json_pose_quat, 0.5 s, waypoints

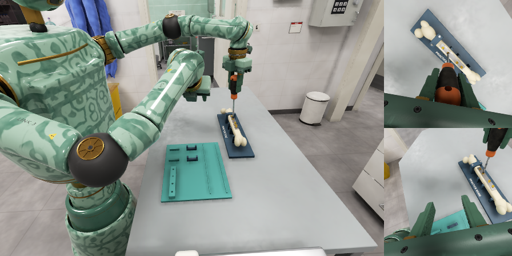R 477 119 1071, 1 71 -71, 100 -1 1, 50. L 616 260 1057, 2 1 -100, 69 -73 0, 33. Base. Camera 572 -495 1345, -15 82 -54, 99 16 -3
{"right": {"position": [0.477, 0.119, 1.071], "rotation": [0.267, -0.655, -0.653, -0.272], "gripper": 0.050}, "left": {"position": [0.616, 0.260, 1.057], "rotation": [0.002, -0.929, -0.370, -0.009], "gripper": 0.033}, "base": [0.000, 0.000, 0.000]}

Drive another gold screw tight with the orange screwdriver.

{"left": {"position": [0.615, 0.264, 1.055], "rotation": [0.014, -0.984, 0.176, 0.000], "gripper": 0.000}}
